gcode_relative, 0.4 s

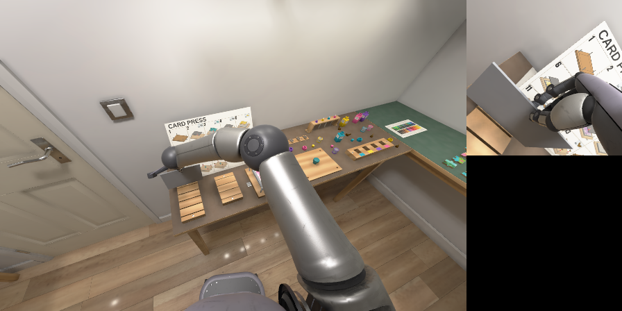R 538 182 963, 0 0 -100, 97 26 0, 0, tips 12 33 105, 22 42 105, 1 43 105, -8 34 49. Base. Head -5 49. Camera 130 -7 1496, 66 -6 -75, -9 -100 0

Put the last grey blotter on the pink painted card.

G91 G1 X-3.0 Y-31.2 Z71.0 A4.0 B1.5 C-12.1 S0.0
M100 (middle) 0.3 -0.9 -0.1
M100 (ring) 0.0 1.0 -0.6
